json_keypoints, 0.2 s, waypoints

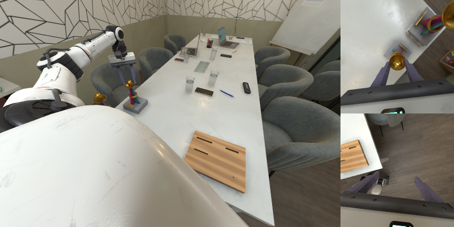R 465 -345 342, 0 0 -100, 0 -100 0, 128. L 355 706 205, 1 1 -100, -94 34 0, 52. Base. Head 48 47. Camera 123 60 596, 46 51 -73, 75 -67 0
{"right": {"points": [464.9, -344.6, 462.5, 465.0, -270.6, 342.5, 464.8, -418.6, 342.4]}, "left": {"points": [354.0, 705.5, 325.3, 320.6, 718.3, 205.2, 388.7, 694.0, 205.5]}, "base": [0.0, 0.0, 0.000], "head": [0.842, 0.817]}

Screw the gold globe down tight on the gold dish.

{"left": {"points": [353.7, 705.6, 327.3, 320.5, 718.3, 207.2, 388.7, 694.0, 207.5]}, "base": [0.0, 0.0, 0.001]}
